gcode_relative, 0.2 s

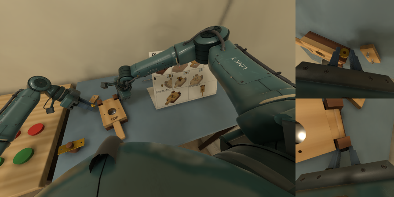R 532 9 44, 37 27 -89, 89 17 42, 25. L 503 167 44, -9 -60 -80, 95 18 -24, 27. Base. Head -18 48. Camera 104 -24 466, 64 -21 -74, -31 -95 0

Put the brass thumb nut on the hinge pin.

T1 G91 G1 X0.0 Y0.0 Z0.0 A0.0 B0.0 C0.0 S21.0
T2 G91 G1 X1.3 Y-2.7 Z0.0 A-0.3 B0.6 C-0.5 S19.1
